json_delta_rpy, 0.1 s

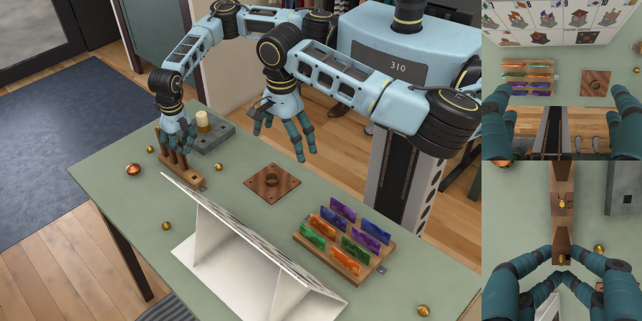R 471 -403 129, 0 0 -100, -100 0 0, 14, tips 19 -15 130, 19 15 131, -19 6 131, -19 -5 131. L 408 -52 314, 0 0 -100, 0 -100 0, 112, tips 19 66 131, 19 -66 131, -19 -66 131, -19 66 131. Base. Camera 902 434 895, -45 -59 -67, -74 67 -10

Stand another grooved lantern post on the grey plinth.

{"right": {"position": {"x": -0.2, "y": 0.0, "z": 9.2}, "grip": 0.00}}
